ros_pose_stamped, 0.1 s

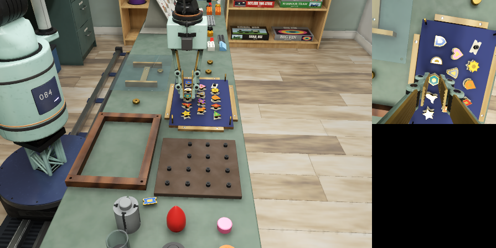R 702 97 46, 1 0 -100, 92 38 0, 25. Base. Camera 1081 -745 589, -33 73 -60, 91 42 0
pose: {position: {x: 0.7015, y: 0.0974, z: 0.0457}, orientation: {x: 0.555, y: 0.832, z: 0.000, w: 0.004}}
gripper: {position: 0.0245}
base: {forward: 0.0000, left: 0.0000, turn_left: 0.000}

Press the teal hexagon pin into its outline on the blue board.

pose: {position: {x: 0.7023, y: 0.0967, z: 0.0357}, orientation: {x: 0.555, y: 0.832, z: -0.003, w: 0.003}}
gripper: {position: 0.0004}
base: {forward: 0.0001, left: -0.0001, turn_left: 0.000}
